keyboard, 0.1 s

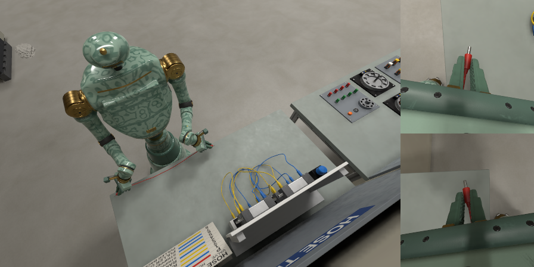R -534 1053 241, -48 79 -39, -63 0 78, 12. L -8 1057 520, 60 79 13, 21 0 -98, 12. Base. Camera 1132, -6 86 50, 100 6 0

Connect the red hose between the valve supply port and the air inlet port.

R> d15 r8 w3 q4 x12 L> a1 r9 s5 e4 x11
